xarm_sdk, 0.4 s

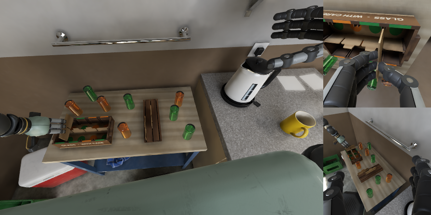R 352 -326 545, 57 69 -44, 79 -61 7, 126, tips 0 -75 145, 23 74 147, 0 74 147, -23 74 147. L 471 405 143, 36 -20 -91, 17 97 -15, 0, tips 0 9 144, 23 -6 146, 0 -5 146, -23 -6 146. Base. Camera 121 -13 707, 55 -10 -83, -19 -98 0
right.set_servo_cartesian([352.4, -325.9, 544.7, 171.4, -63.6, 60.1])
right.set_gripper_position(850)
right.move_thumb(0.0, -75.4, 145.1)
right.move_index(23.0, 73.7, 146.7)
right.move_middle(0.0, 73.7, 146.7)
right.move_ring(-23.0, 73.7, 146.7)
left.set_servo_cartesian([471.1, 405.1, 143.2, -170.6, 23.0, 173.7])
left.set_gripper_position(0)
left.move_thumb(0.0, 9.1, 143.8)
left.move_index(23.0, -5.5, 146.3)
left.move_middle(0.0, -5.4, 146.5)
left.move_ring(-23.0, -5.6, 145.9)
base.move(0.0, 0.0, 0.0)

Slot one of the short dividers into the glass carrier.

right.set_servo_cartesian([353.3, -325.9, 544.5, 171.6, -63.7, 60.0])
right.move_thumb(0.0, -75.3, 145.1)
right.move_index(23.0, 73.6, 146.8)
right.move_middle(0.0, 73.6, 146.8)
right.move_ring(-23.0, 73.6, 146.8)
left.set_servo_cartesian([469.6, 405.1, 134.5, -170.6, 22.0, 173.6])
left.move_thumb(0.0, -13.4, 130.3)
left.move_index(23.0, 7.8, 139.8)
left.move_middle(0.0, 9.2, 139.7)
left.move_ring(-23.0, 7.2, 140.1)
base.move(-0.1, 0.0, 0.0)
